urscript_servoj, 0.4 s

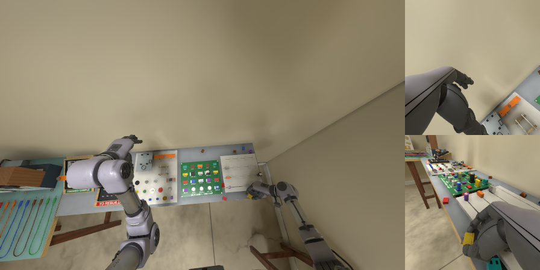R joints -21 29 88 77 -64 -50, 217 -306 13, -36 35 -87, 77 63 -6, 12, tips 15 28 125, 22 66 126, 5 43 74, -11 40 66, -27 38 59. L joints 8 -1 139 2 -106 -9, 428 265 373, 7 6 -100, -99 15 -6, 96, tips 15 12 123, 26 -105 124, 5 -106 125, -16 -106 122, -40 -102 103. Torso joints 738. Base. Head -6 64. Camera 221 -6 930, 43 -4 -90, -10 -100 0
servoj([-0.3715, 0.5038, 1.5380, 1.3409, -1.1179, -0.8725]) # right
rq_move(222) # right
set_thumb([0.015, 0.028, 0.125]) # right
set_index([0.022, 0.066, 0.126]) # right
set_middle([0.005, 0.043, 0.074]) # right
set_ring([-0.011, 0.040, 0.066]) # right
set_little([-0.027, 0.038, 0.059]) # right
servoj([0.1373, -0.0163, 2.4216, 0.0303, -1.8563, -0.1608]) # left
rq_move(0) # left
set_thumb([0.015, 0.012, 0.123]) # left
set_index([0.026, -0.105, 0.124]) # left
set_middle([0.005, -0.106, 0.125]) # left
set_ring([-0.016, -0.106, 0.122]) # left
set_little([-0.040, -0.102, 0.103]) # left
set_torso([0.738])
set_base([0.000, 0.000, 0.0000])
set_head([-0.0994, 1.1220])

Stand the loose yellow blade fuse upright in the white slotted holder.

servoj([-0.3710, 0.5044, 1.5390, 1.3407, -1.1184, -0.8712]) # right
rq_move(255) # right
set_thumb([0.016, 0.043, 0.121]) # right
set_index([0.021, 0.052, 0.121]) # right
set_middle([0.005, 0.043, 0.071]) # right
set_ring([-0.011, 0.040, 0.063]) # right
set_little([-0.027, 0.038, 0.056]) # right
set_base([0.000, 0.000, -0.0001])
